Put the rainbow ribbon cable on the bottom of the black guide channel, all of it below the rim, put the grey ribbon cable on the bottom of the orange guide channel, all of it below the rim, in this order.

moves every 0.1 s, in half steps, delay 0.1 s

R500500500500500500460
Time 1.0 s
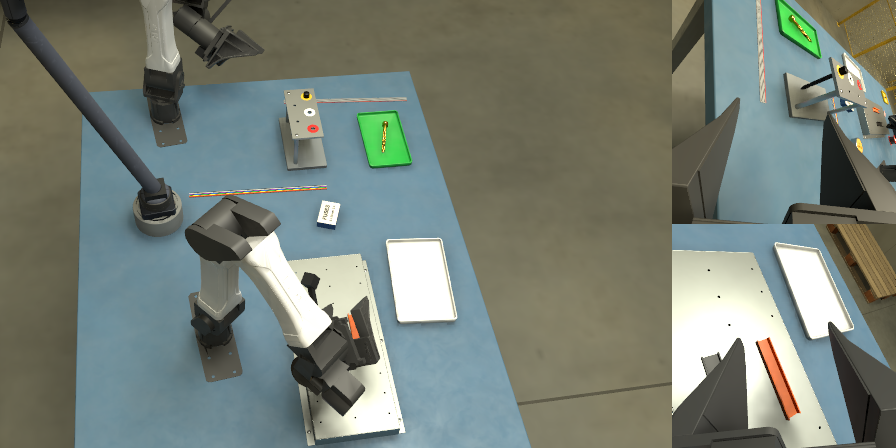C552 R532821451549546574581445481075 L479822625585534460491435424075

R496496508494494500460
R492492520486484502460
R481490548474468509500
R468490581462450517500
R454492611446434517500
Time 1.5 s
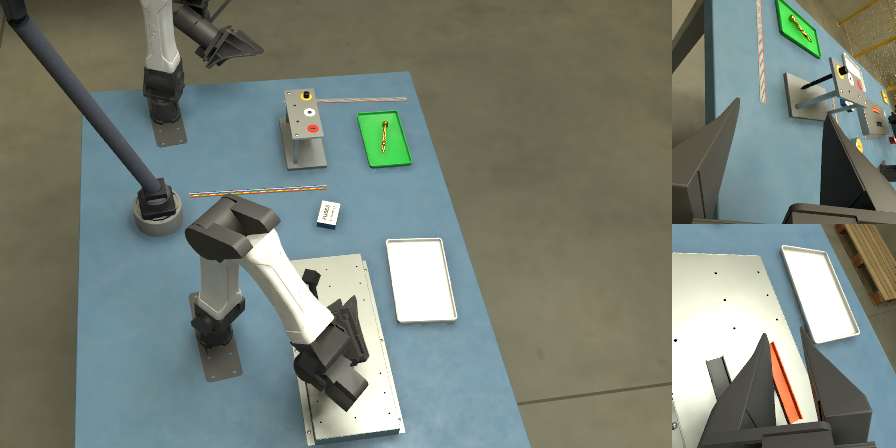C552 R531821454543550576583446488029 L479822625585534460491435424075

R441500631434426513500
R419516644428424508500
R397530646426428502500
R389538643428438490500
R389542637429446478500
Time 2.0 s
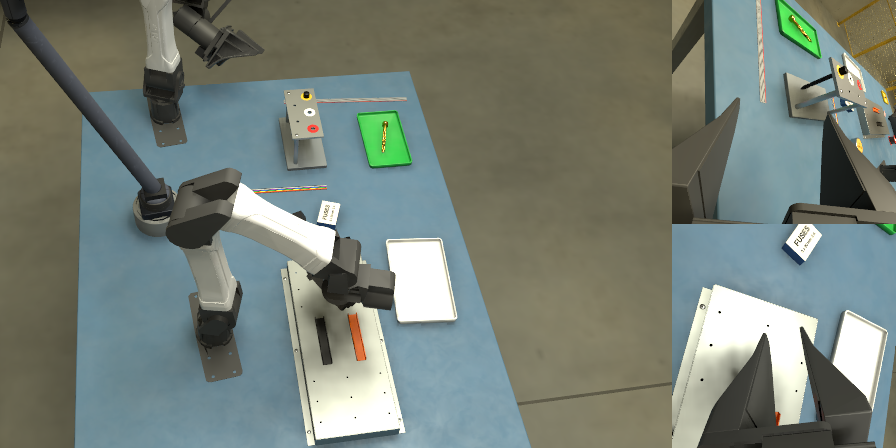C552 R518820482506574567574452547029 L479822625585534460491435424075

R397542636433458463500
R413534640439466451500
R421532638443474441500
R421536632443478435500
R423536630444480429500
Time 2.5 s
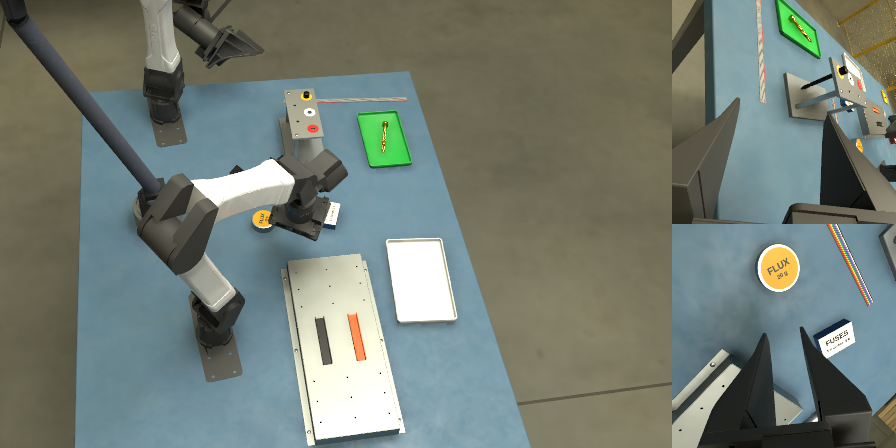C552 R492825508500592539536463586029 L479822625585534460491435424075

R425540628446480423500
R429542618452482423500
R434540600456480427500
R450532573465484437500
R469524547471488447500
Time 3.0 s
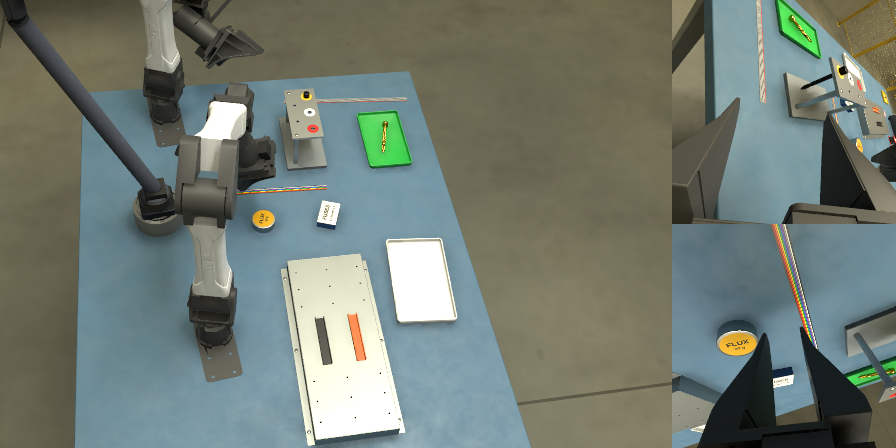C552 R474832531525595519505479598029 L479822625585534460491435424075

R488514522479494460500
hold
R512500498
R514496498
R510498502498502490500
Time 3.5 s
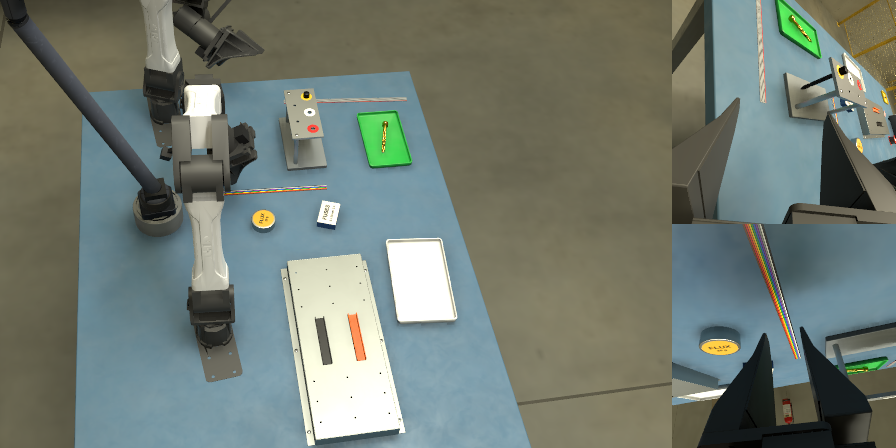C552 R468835537543590510495491599029 L479822625585534460491435424075

R512510502498500492500
R518530498496498494500
R524548495494498494500
R526566493492498492500
R526574489488498492500
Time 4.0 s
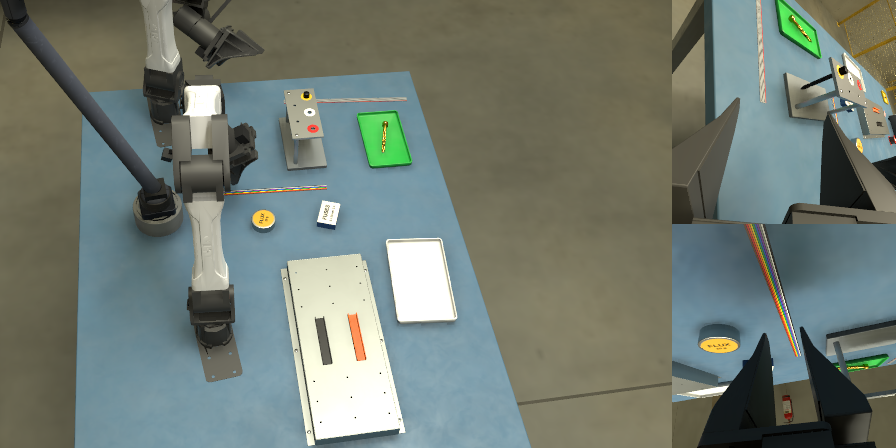C552 R469836537545589510495492600029 L479822625585534460491435424075

R526572491
R522560498
R518548500
R516538502
R514532500
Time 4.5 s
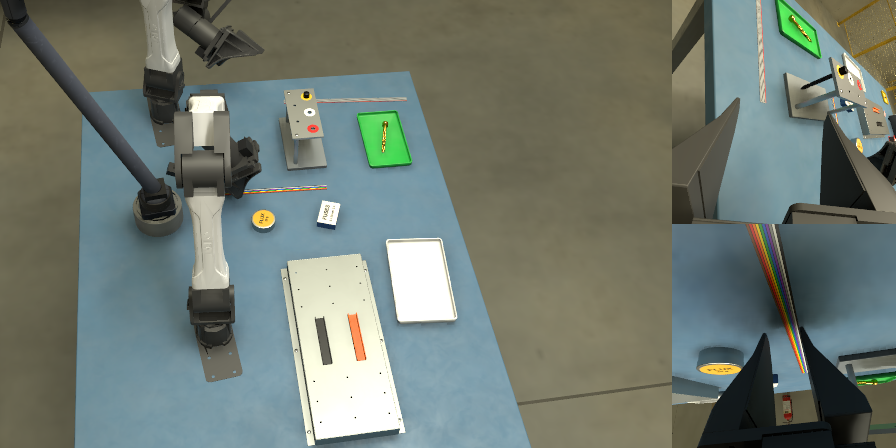C552 R471846535546589506495496600029 L479822625585534460491435424075

R514528500
R514524498
hold
hold
R514524498498500494479
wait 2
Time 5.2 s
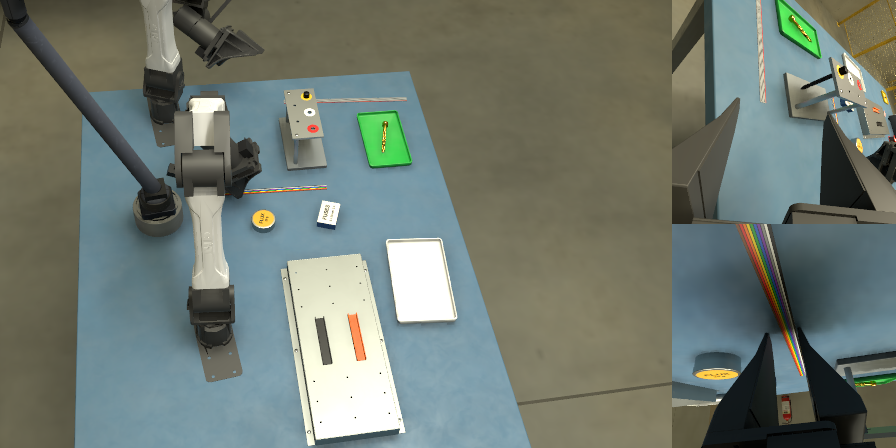C552 R471847537545589508494494600014 L479822625585534460491435424075

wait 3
R512486498500502496500
R512448508504502500500
R514416508504502502500
R516384506504500506500
R524360507
R524366497
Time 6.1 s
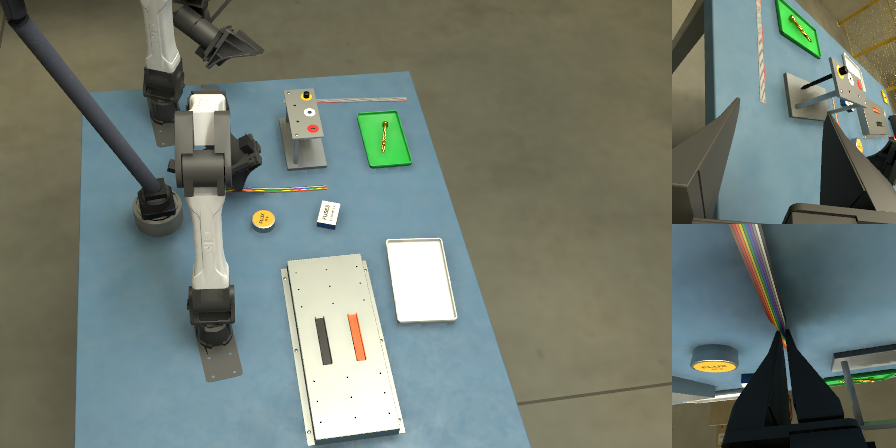C552 R472842537546589508495494600005 L479822625585534460491435424075

R518400488
hold
hold
hold
hold
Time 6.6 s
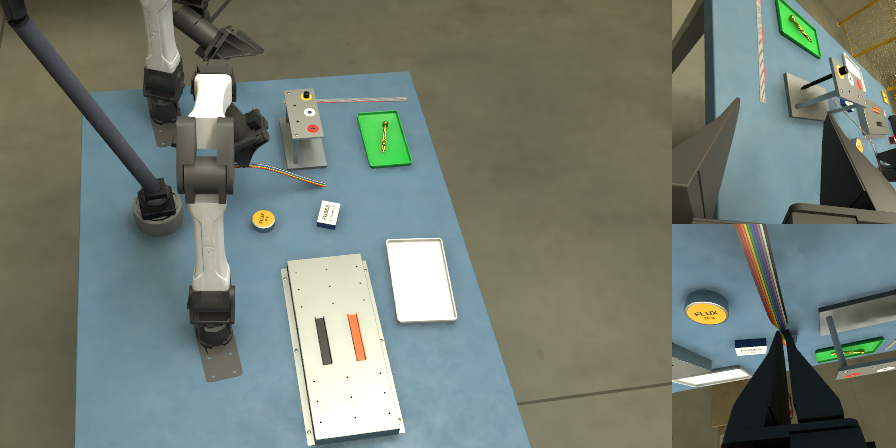C552 R475827538545589510495491599005 L479822625585534460491435424075

hold
hold
R500500500500500500500
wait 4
R514472502502496496500
R530446501506490492500
R550416499506482488500
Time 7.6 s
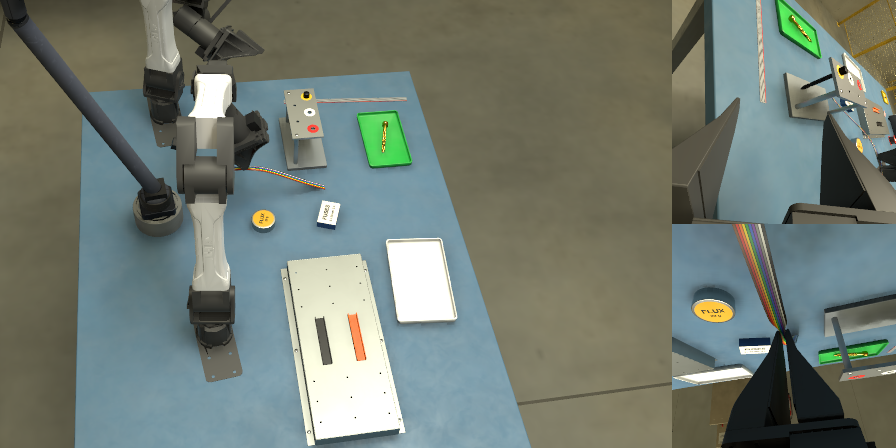C552 R475827537545589509495493600005 L479822625585534460491435424075

R568388500510472484500
R576366504514464484500
R576364502516454484500
R566390485510446486500
R557424463502440488500
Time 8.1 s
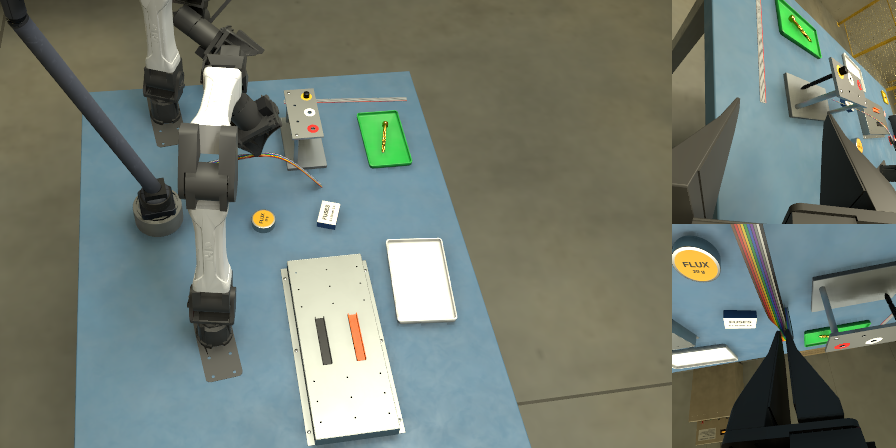C552 R484814538547587518483489598005 L479822625585534460491435424075

R545448453498436490500
R535464447498434492500
R527472447498432494500
R525472451500430494500
R523468455504430496500
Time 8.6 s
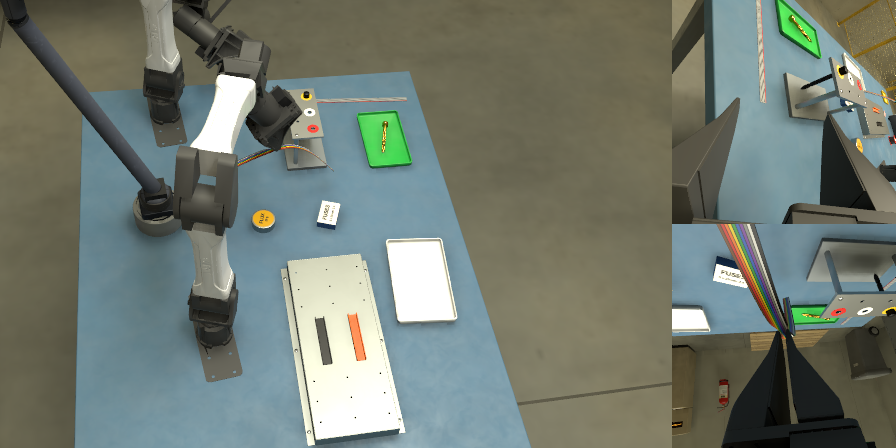C552 R493804530545584531456490589005 L479822625585534460491435424075

R523468455504430496500
R519474444502430498500
R514482432498430500500
R514492420496428500500
R514498410498428500500
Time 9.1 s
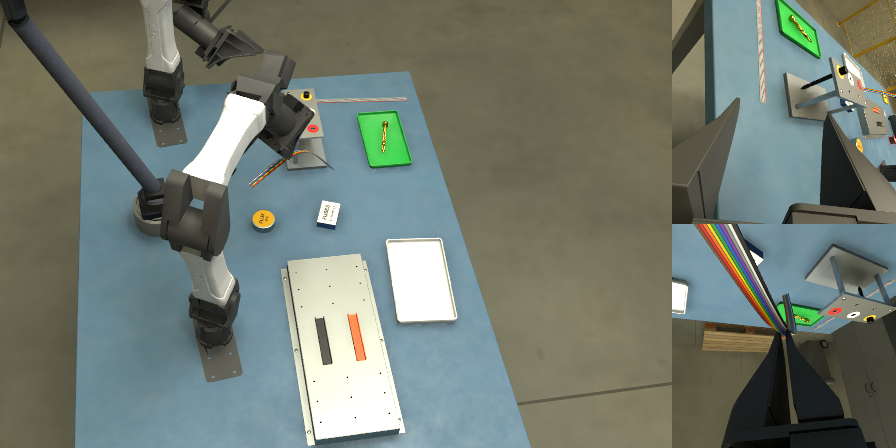C552 R499798520534583544430491571005 L479822625585534460491435424075

R514506398498428500500
R513512388498428502500
R513514384500426502500
R513514386502424500500
R518510392504424498500
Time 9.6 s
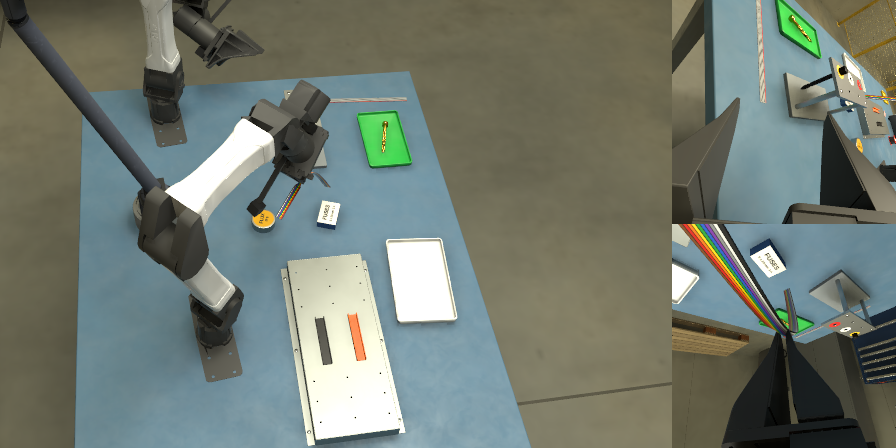C552 R506798503521583552412493548005 L479822625585534460491435424075

R520510396504424498500
R510528396502430502500
R502550392498434506500
R499568386492442506500
R497582376484450504500
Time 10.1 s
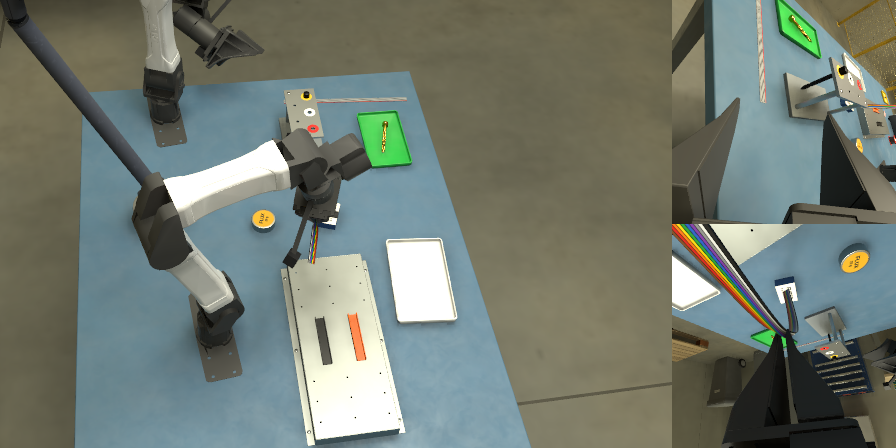C552 R514801482507584554403494522005 L479822625585534460491435424075

R493590372482456504500
R497586374482460502500
R511576376480464496500
R523568375480466490500
R525560379480470490500
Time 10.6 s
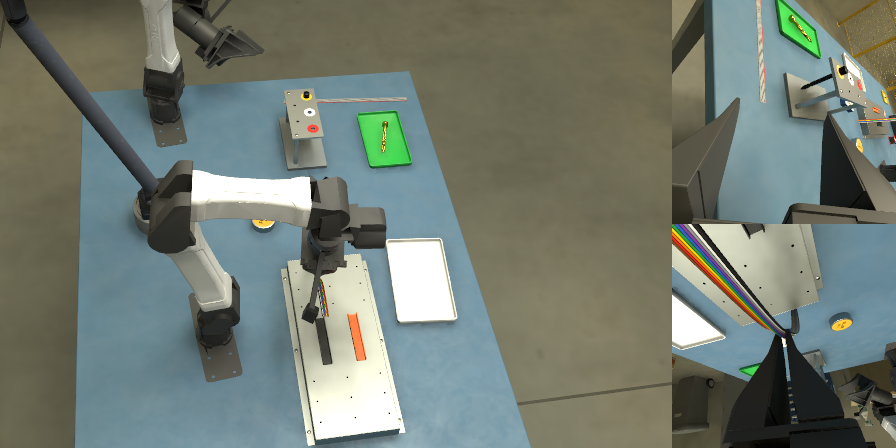C552 R515813463497588548401493507005 L479822625585534460491435424075

R521554387480472492500
R518546406484474494500
R512538428486478494500
R509528450490482496500
hold
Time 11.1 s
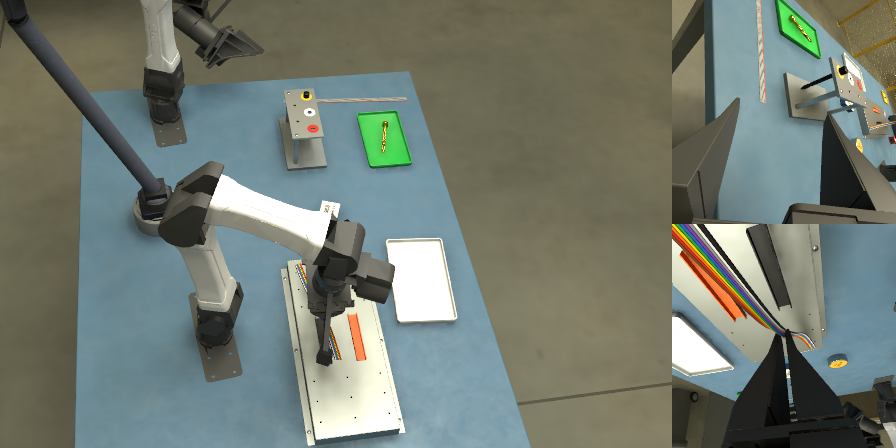C552 R519822443496592538400496497005 L479822625585534460491435424075

hold
hold
hold
hold
R500512496504502502500
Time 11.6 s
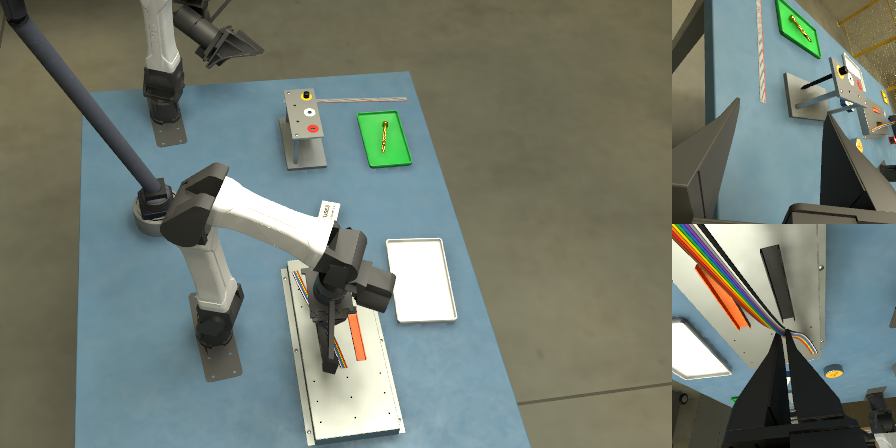C552 R520823440496593536400499492005 L479822625585534460491435424075

R502514500510506502500
R502516498518512502500
R504520496524518501500
R506524494528522501500
R506528492528522499500
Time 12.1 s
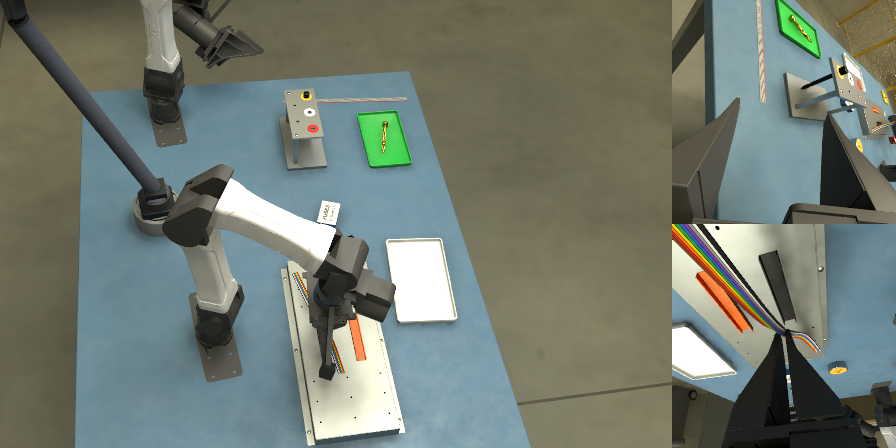C552 R520824438497591540400498498005 L479822625585534460491435424075

R508528494522520498500
R508526496518514498500
R508520500
hold
hold
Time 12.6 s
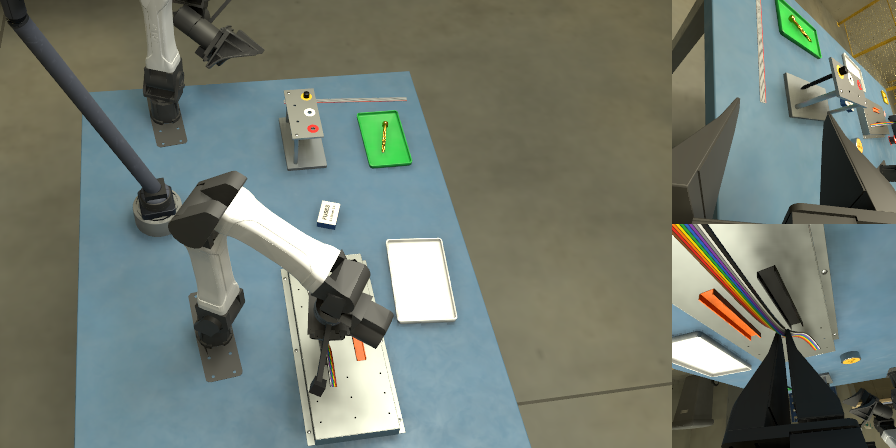C552 R520827436501587548400497508005 L479822625585534460491435424075

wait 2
R502510504
R500514500504502500500
R498520492500506504500
R496528484496506506500
R496534478494508506500
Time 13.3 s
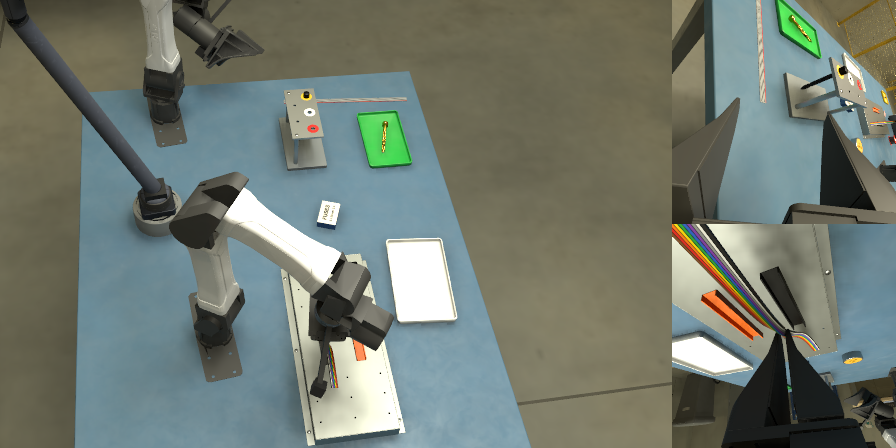C552 R521828436502587549400498508005 L479822625585534460491435424075

R495536472492508506500
R495536472
R497530474492506504500
R498524480
hold
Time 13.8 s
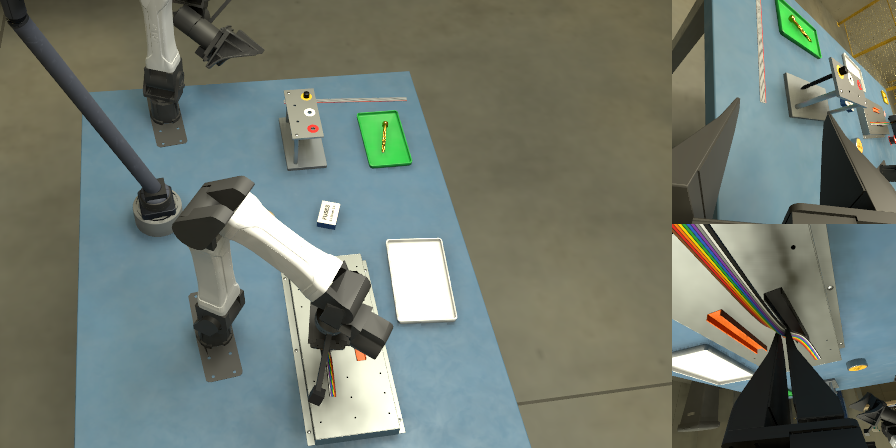C552 R521832433503588547401497511005 L479822625585534460491435424075

hold
hold
R494522484494504506500
R493530476492504506500
R495546464486506506500
R499556454482506506500
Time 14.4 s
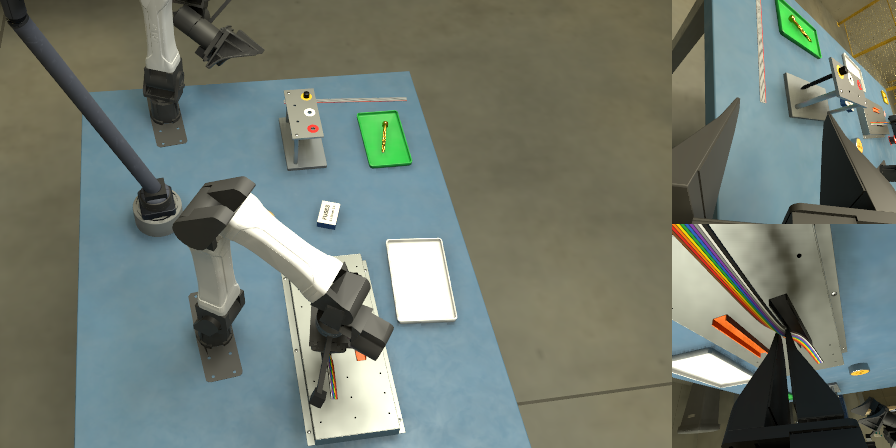C552 R522833432503589545401498511005 L479822625585534460491435424075

R501556452480504506500
R503550456480504504500
R503536464
hold
hold
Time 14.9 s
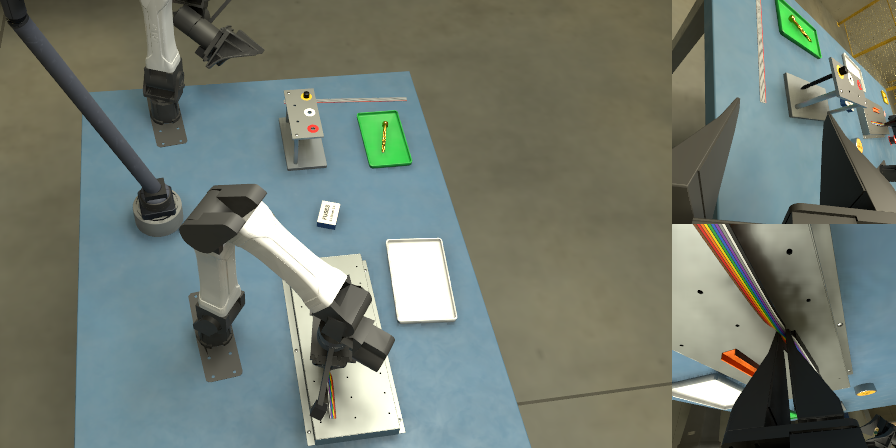C552 R522839427502592539401497512005 L479822625585534460491435424075

hold
hold
hold
R492514492498504504523
hold
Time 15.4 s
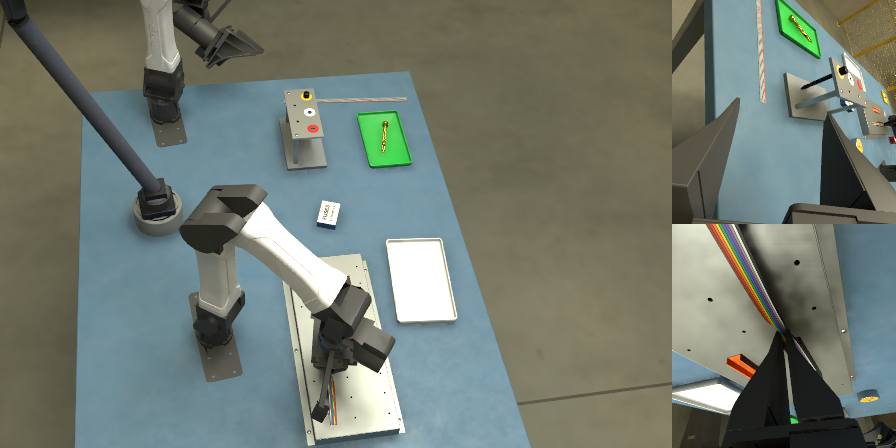C552 R523840426503593536401498512005 L479822625585534460491435424075

hold
R490514494498504506500
R494502492498504504500
R498480488496504502500
R502458486496506500500
R504436482496508500500
R506416480496512498500
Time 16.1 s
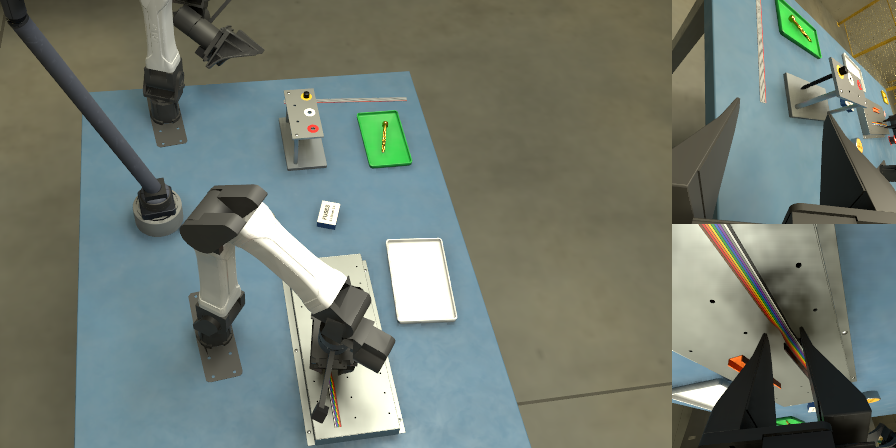C552 R523840425503593536401499512028 L479822625585534460491435424075

R502404482500516496500
R492404488502518498500
R486414494504518500500
R484432500504516502500
hold
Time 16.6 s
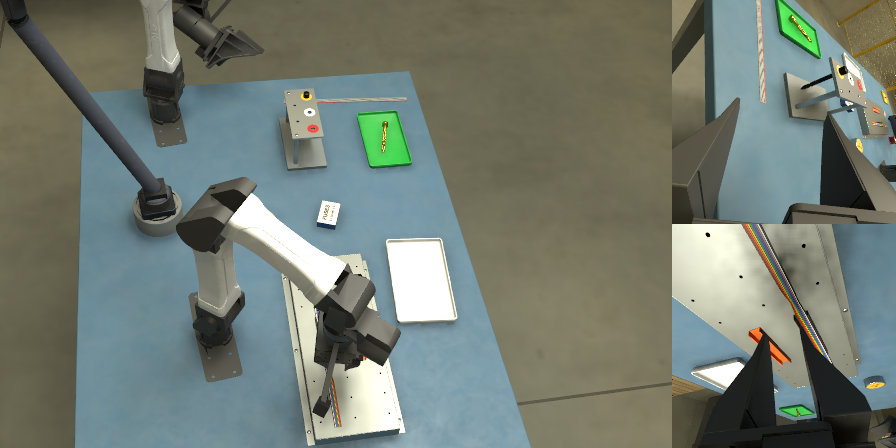C552 R525828422507594534401501517028 L479822625585534460491435424075

hold
hold
hold
L504500500510510500460
R502482500 L510502502522520500460
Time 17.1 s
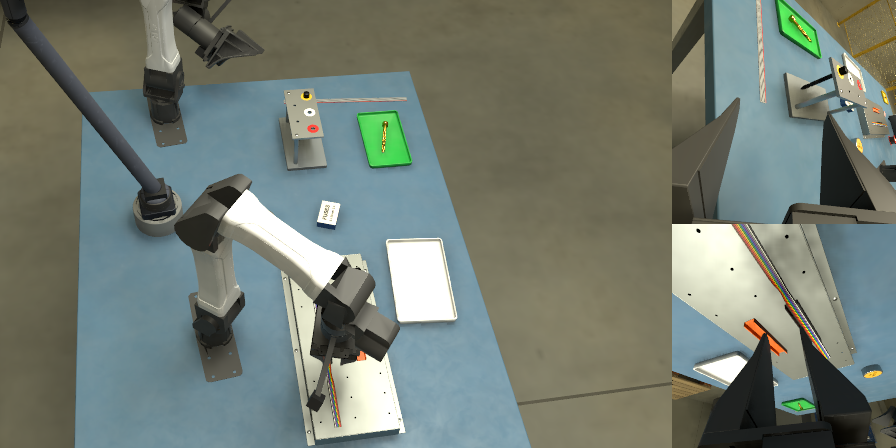C552 R523823422506593535402498521028 L479822625585534460491435424075

L518502502542538499468
L526506501562554497500
L532510501582568494500
L536518499596578490500
L536522497602586488500
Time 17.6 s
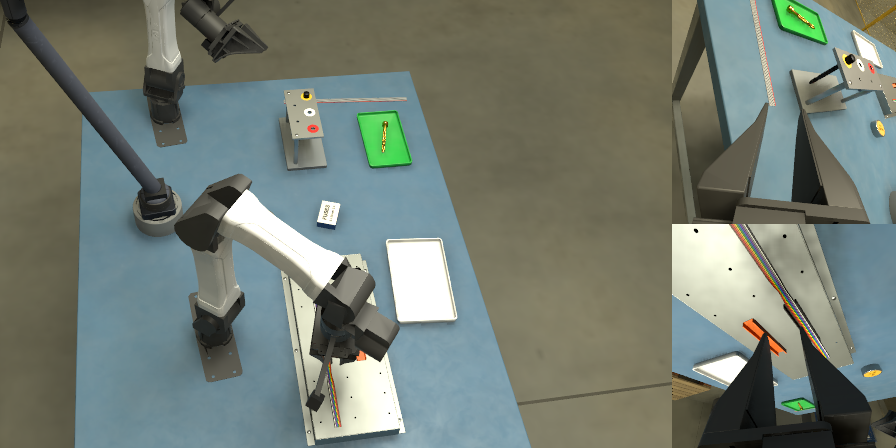C552 R523823422505593535402498521028 L482821626580539455479448417028

L538524497606590486500
L538526495606594482500
L538528493604594482500
L538528491604596480500
L536530493602598478500
